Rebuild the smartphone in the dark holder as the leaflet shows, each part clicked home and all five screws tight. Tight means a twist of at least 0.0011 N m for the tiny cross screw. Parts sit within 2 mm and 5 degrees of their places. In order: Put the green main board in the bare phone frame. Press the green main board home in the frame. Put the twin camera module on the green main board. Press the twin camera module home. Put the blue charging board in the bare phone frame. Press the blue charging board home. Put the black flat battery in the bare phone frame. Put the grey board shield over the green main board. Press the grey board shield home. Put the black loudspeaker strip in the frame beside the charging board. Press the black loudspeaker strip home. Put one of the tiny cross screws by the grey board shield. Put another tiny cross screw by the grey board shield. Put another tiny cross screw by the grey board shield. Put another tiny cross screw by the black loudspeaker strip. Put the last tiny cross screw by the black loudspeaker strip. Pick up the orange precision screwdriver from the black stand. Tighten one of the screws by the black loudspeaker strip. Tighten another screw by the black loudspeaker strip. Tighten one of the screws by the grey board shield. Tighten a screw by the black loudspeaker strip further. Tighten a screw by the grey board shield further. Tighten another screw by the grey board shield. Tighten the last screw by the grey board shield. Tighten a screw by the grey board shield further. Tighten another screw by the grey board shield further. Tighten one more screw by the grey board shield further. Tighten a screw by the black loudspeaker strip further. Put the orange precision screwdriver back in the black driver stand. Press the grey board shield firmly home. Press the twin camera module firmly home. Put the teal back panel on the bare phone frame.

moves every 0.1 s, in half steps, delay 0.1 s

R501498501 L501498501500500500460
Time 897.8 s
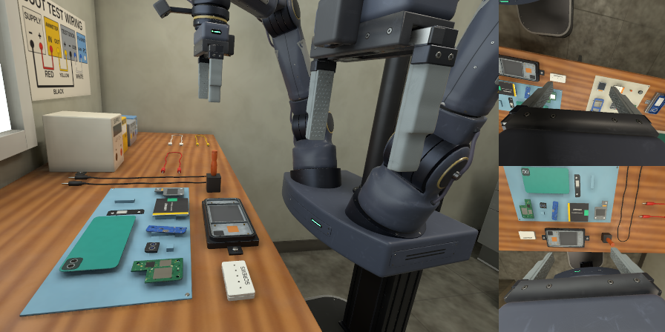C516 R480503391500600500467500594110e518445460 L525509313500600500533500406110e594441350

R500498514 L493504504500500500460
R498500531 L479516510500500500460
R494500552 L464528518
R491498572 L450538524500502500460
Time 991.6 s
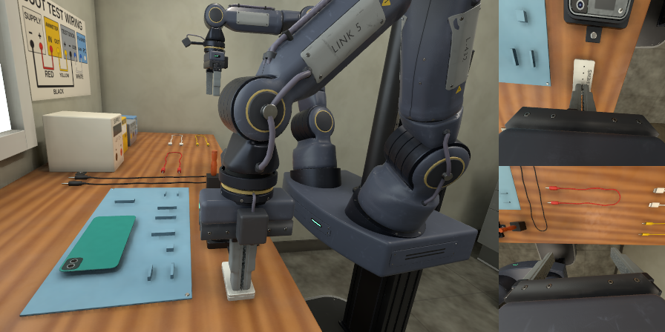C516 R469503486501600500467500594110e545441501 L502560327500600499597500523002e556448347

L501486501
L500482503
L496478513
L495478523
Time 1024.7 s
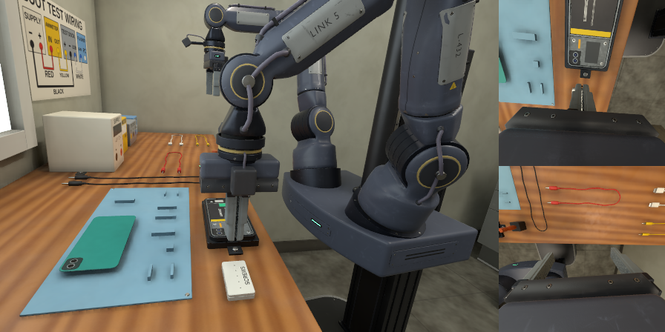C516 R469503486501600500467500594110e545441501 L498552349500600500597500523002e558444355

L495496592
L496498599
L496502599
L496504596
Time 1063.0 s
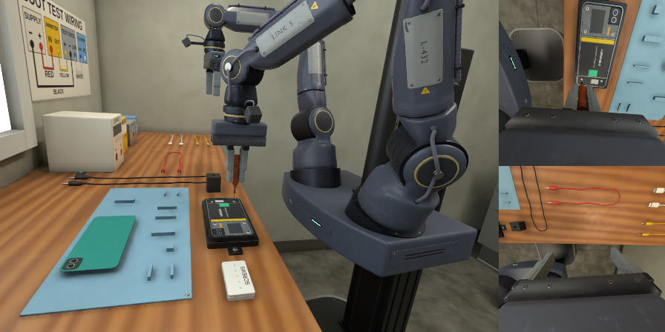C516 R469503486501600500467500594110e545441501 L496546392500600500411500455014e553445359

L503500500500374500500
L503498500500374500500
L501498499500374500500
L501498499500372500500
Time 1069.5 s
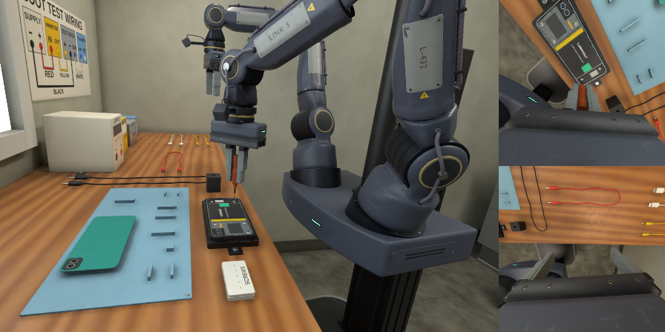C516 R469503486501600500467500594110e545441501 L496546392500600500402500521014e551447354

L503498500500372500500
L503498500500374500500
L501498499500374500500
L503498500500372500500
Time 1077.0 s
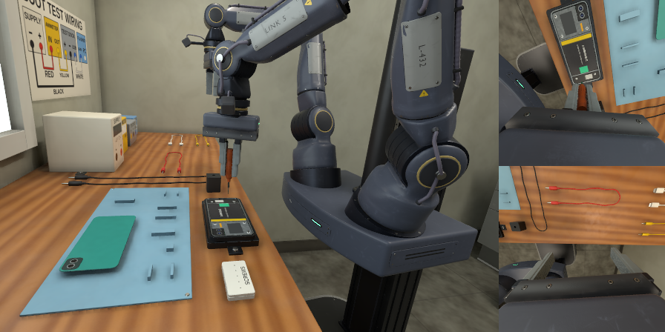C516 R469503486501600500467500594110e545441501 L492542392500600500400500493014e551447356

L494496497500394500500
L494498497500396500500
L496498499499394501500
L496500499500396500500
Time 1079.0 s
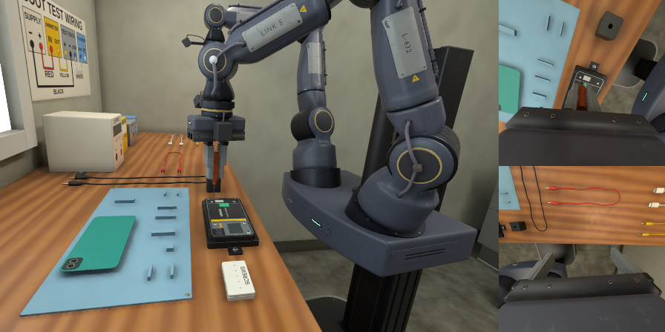C516 R469503486501600500467500594110e545441501 L484544390500600500577500564014e551444386

L497504497501410501500
L499504499500428500500
L500504500499448501500
L501504499499468501500
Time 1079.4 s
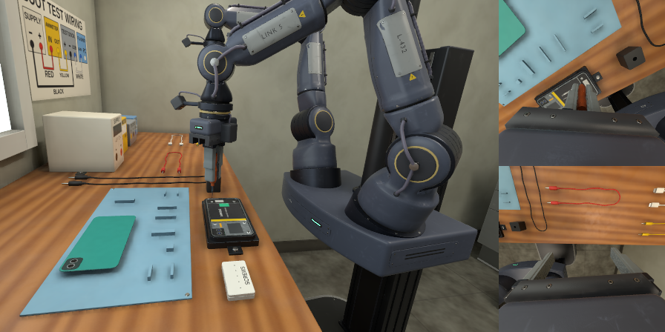C516 R469503486501600500467500594110e545441501 L483545390500600500534500594014e550445392

L504502499500486500500
hold
L501498499500500500500
hold
hold
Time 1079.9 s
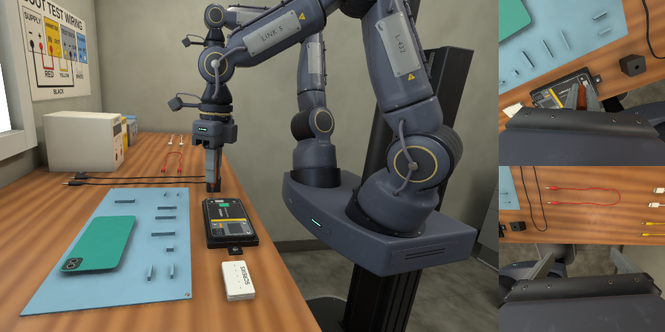C516 R469503486501600500467500594110e545441501 L483545390500600500528500596014e550445393

L503500500
L503502500
hold
L501500499
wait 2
L503500500500524500500
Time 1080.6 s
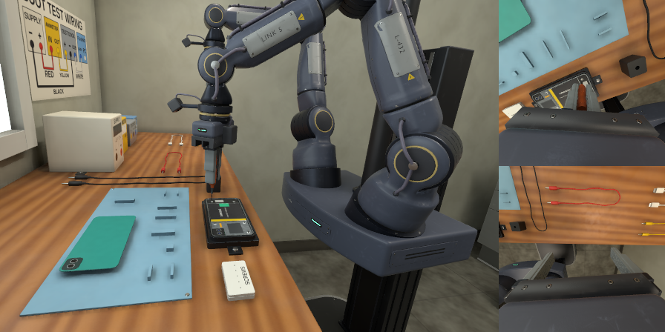C516 R469503486501600500467500594110e545441501 L483546390500600500528500596014e550446393

L503500500500550500500
L501500499500562500500
L501498499500562500500
L503498500500562500500
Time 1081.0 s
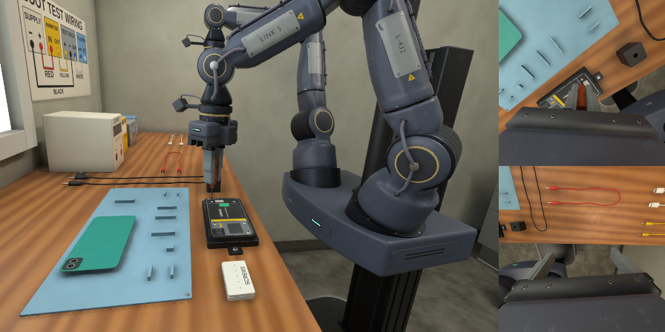C516 R469503486501600500467500594110e545441501 L483546390500600500557500582014e549445389

L503498500500564500500
L503500497500562500500
L501500499500562500500
L503500500501562499500
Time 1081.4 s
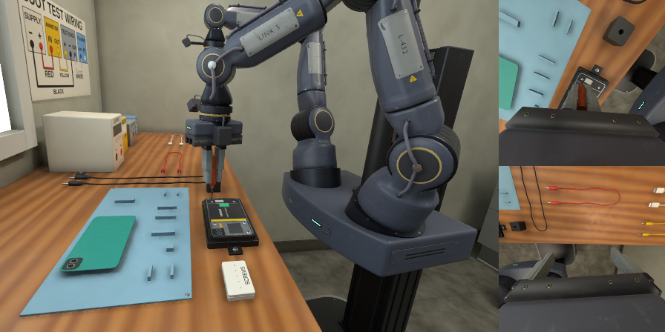C516 R469503486501600500467500594110e545441501 L483546390500600499587500549014e549445384

L503498500500562500500
L501498499501562501500
L503498500500562500500
L503500500500562500500
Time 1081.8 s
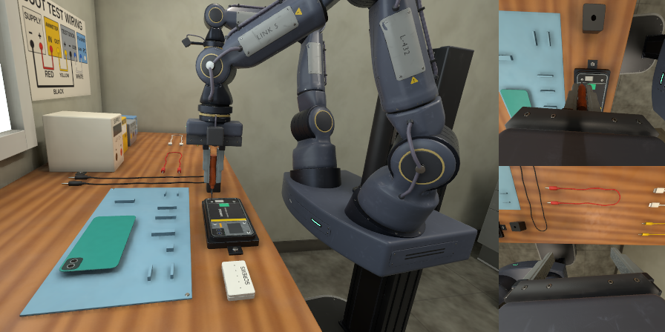C516 R469503486501600500467500594110e545441501 L483546390500600500600500506014e548445380

L503500500500564500500
L503500497500564500500
L501498499500558500500
L501498499500538500500
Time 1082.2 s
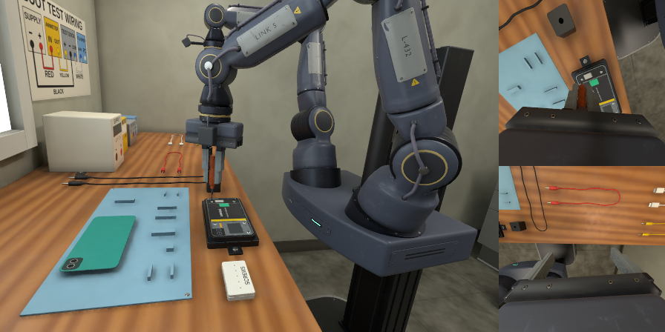C516 R469503486501600500467500594110e545441501 L483546390500600500593500462014e548445375

hold
hold
hold
L504500499500550500500
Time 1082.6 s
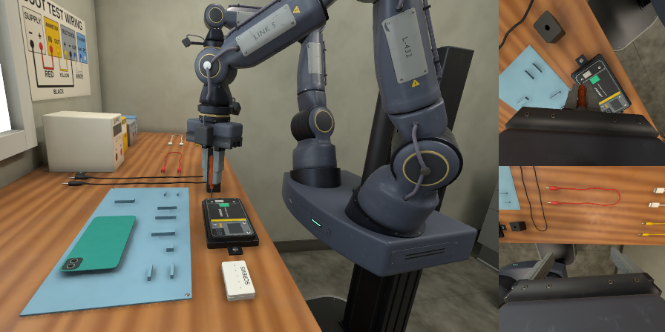C516 R469503486501600500467500594110e545441501 L483546390500600500588500452014e548445375

L504500499500600500500
L504500499500626500500
L501500499500626500500
L501500499500624500500
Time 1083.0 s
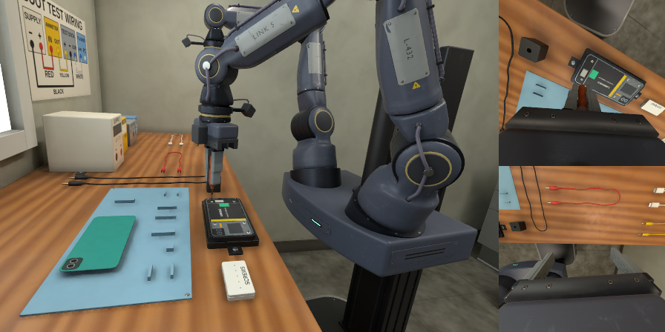C516 R469503486501600500467500594110e545441501 L484546390500600500539500408014e547446368

L501500499500616500500
L501500499500576500500
L503500500500532500500
hold
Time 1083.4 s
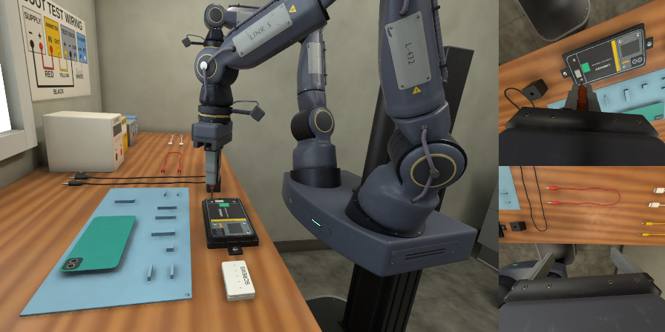C516 R469503486501600500467500594110e545441501 L483546390500600500474500403014e546448363

hold
L503500500500550500500
L503500500500600500500
L501500499500624500500
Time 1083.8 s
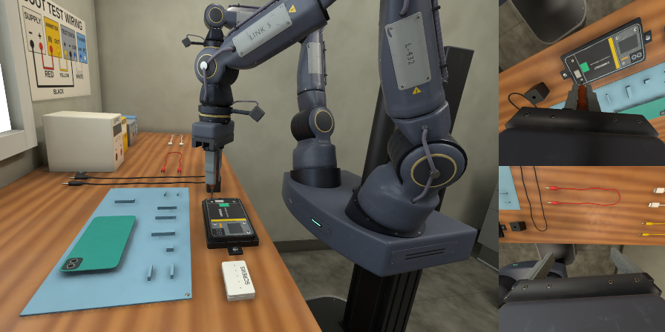C516 R469503486501600500467500594110e545441501 L484546390500600500453500412014e545448361

L501500499500626500500
L501500499500624500500
L503500500500616500500
L503500500500578500500
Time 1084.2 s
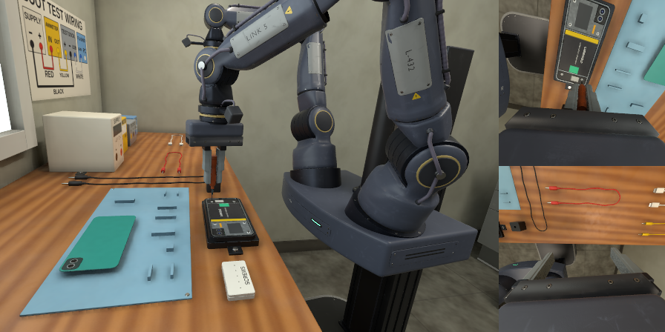C516 R469503486501600500467500594110e545441501 L483546390500600500402500480014e544451355

L503500500500532500500
hold
hold
L503500500500548500500
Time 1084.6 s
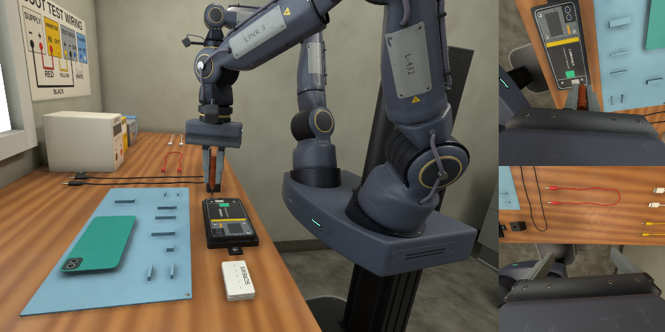C516 R469503486501600500467500594110e545441501 L483546390500600500400500504014e543452354

L501500501500598500500
L501500499500626500500
L501500499500626500500
L501500499500628500500
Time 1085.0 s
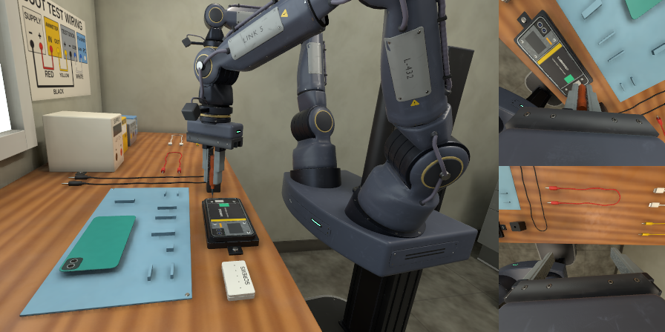C516 R469503486501600500467500594110e545441501 L484546390500600500424500564014e541455349

L501500501500626500500
L501500501500626500500
L501500501501618501500
L501500499501576501500
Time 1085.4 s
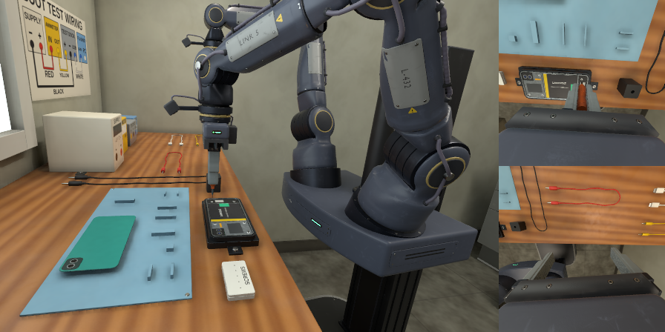C516 R469503486501600500467500594110e545441501 L483546390500600499502501600014e539459343

L501500499500530500500
hold
L503500500500500500500
hold
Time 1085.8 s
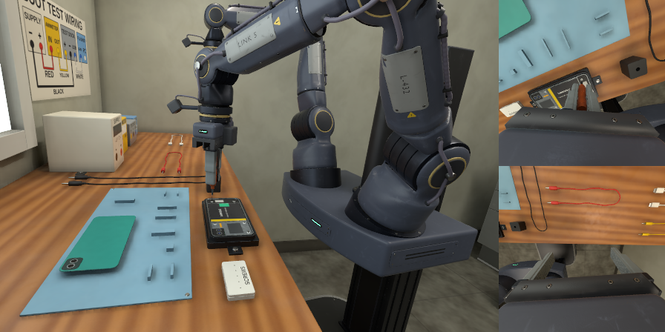C516 R469503486501600500467500594110e545441501 L483546390500600500525500597014e539460342

L501498499
L501496499
L501494499500492500500
L503494500500450500500
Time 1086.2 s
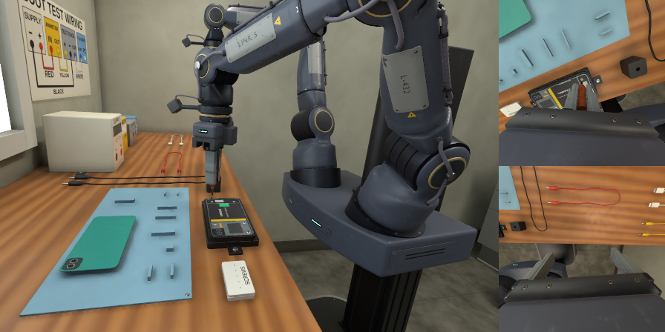C516 R469503486501600500467500594110e545441501 L483546390500600500525500597014e539460342

L503496500500404500500
L503498500500382500500
L501498499500378500500
L501498499500374500500
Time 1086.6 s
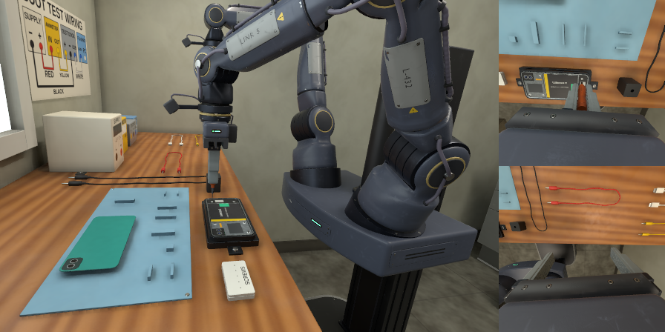C516 R469503486501600500467500594110e545441501 L484546390500600500461500592014e541456347

L501498499500372500500
L503498500499372501500
L503498500499374501500
L503498500500372500500
